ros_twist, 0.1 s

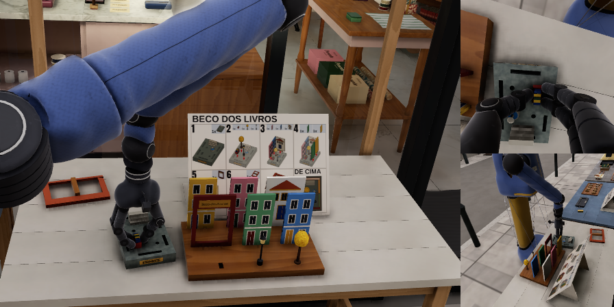R 530 -466 52, -1 1 -100, -14 99 1, 13, tips 0 -18 176, 15 17 178, -15 17 177. Base. Camera -678 -368 993, 84 -23 -49, -21 -97 8

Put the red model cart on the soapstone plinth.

twist: {linear: {x: -0.006, y: 0.006, z: -0.001}, angular: {x: 0.00, y: 0.00, z: 0.00}}
gripper: {position: 0.011}
thumb: {thumb_x: 0.000, thumb_y: -0.106, thumb_z: 0.042}
index: {index_x: 0.000, index_y: 0.082, index_z: 0.033}
middle: {middle_x: 0.000, middle_y: 0.081, middle_z: 0.031}
cmd_vel: {linear: {x: 0.000, y: 0.000}, angular: {z: 0.00}}
